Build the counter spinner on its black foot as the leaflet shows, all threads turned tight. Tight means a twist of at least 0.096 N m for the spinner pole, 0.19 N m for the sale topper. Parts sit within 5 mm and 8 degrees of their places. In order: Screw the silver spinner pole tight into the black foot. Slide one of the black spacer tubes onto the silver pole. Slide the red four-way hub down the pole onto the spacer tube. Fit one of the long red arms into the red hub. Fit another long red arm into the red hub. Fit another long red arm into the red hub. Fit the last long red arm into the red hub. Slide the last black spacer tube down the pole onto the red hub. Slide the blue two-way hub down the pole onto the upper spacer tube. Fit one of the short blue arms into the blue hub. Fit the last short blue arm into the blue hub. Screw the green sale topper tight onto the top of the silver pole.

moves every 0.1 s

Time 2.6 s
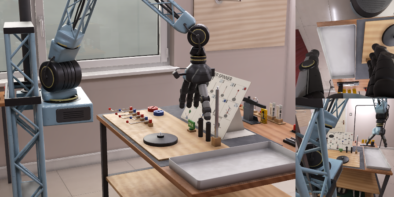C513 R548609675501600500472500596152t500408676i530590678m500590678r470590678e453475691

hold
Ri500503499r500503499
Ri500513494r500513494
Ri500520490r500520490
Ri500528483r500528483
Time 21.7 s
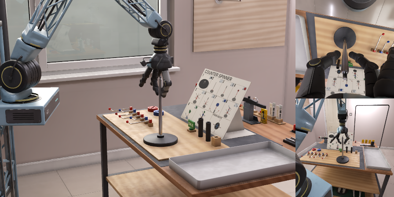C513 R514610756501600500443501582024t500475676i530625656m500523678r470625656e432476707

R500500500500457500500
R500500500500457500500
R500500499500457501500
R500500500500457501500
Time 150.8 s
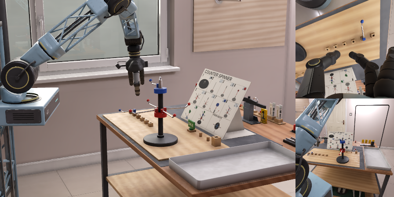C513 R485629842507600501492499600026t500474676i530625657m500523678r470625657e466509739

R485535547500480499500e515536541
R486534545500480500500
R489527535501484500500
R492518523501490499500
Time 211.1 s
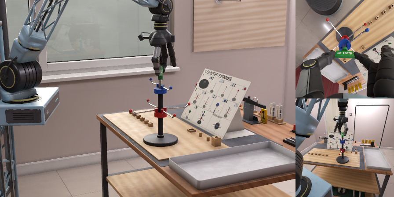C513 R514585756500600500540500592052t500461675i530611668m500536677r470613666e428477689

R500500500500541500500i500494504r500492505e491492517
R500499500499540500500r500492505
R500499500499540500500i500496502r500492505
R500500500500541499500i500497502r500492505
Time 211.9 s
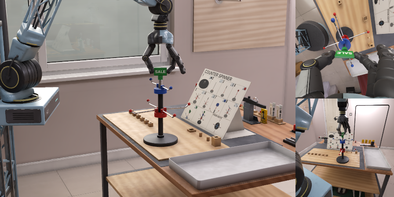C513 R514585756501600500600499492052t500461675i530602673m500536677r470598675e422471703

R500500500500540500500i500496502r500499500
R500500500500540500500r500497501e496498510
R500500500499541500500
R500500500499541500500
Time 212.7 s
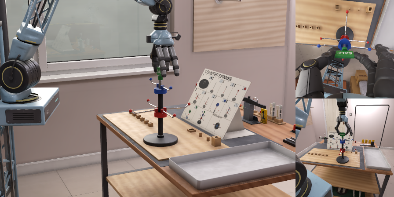C513 R514585756500600500541500409052t500461675i530598675m500536677r470596676e418469712

hold
hold
R501500500500503500500
R501500500500506500500
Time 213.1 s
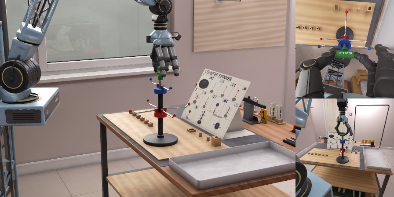C513 R514585756500600500539500408052t500461675i530598675m500536677r470596676e418469712

hold
hold
R501500500500504500500
R501500500500507500500
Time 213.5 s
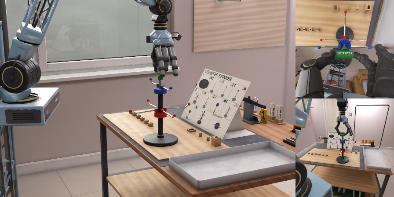C513 R514585756500600500536500407052t500461675i530598675m500536678r470596676e418469713

R501500500500506500500
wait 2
R500500500500503500500t500515497i500499500m500477494r500499500
Rt500505499m500492499
Rt500499500i500501500m500500501r500501500
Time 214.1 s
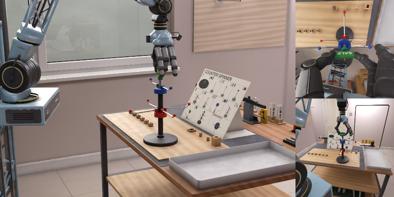C513 R514585756500600500533500406053t500461676i530597676m500537678r470594676e418469713

R500499500i500501500m500501500r500501500
R499495500t500498500e499500497
R500489500t500498500m500501499
R500479499t500496500m500502499
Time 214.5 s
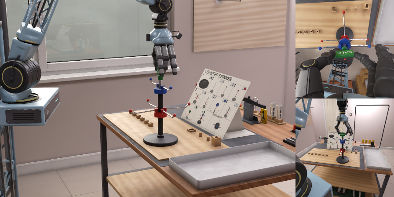C513 R514583756500600500531500405057t500459676i530598675m500539678r470596676e417468712

R500470500t500493500i500509495m500507500r500509495
R499466500t500489500i500515491m500510500r500517491
R500467500i500520487m500510500r500517490
R500476500t500494500i500517488r500516489
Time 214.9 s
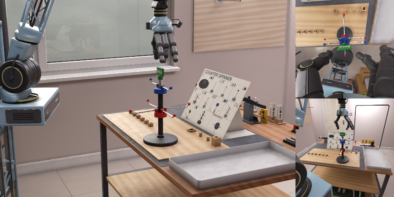C513 R514569756501600500531500405074t500450676i530612667m500547678r470610668e412466713

R500485500r500511491
R500493500i500506495r500510492
Ri500504496
R500500501r500504497
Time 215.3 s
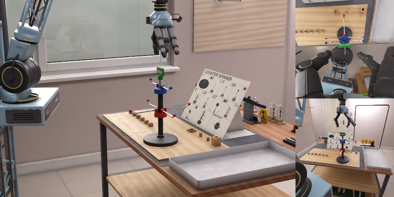C513 R514565756500600500531500405079t500448676i530623659m500550678r470623658e411466714

Ri500502498
R500500500
hold
hold
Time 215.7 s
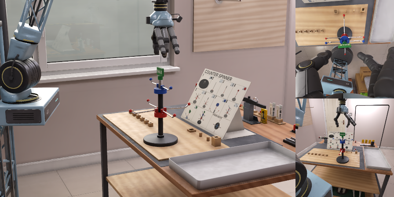C513 R514565756500600500531500405079t500448676i530625657m500550678r470624657e411466714

hold
hold
hold
hold
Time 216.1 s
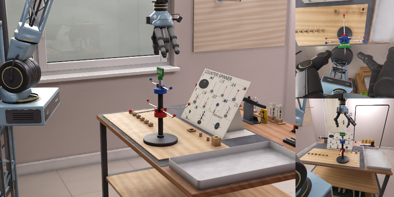C513 R514565756500600500531500405079t500448676i530625657m500550678r470624657e411466714

done
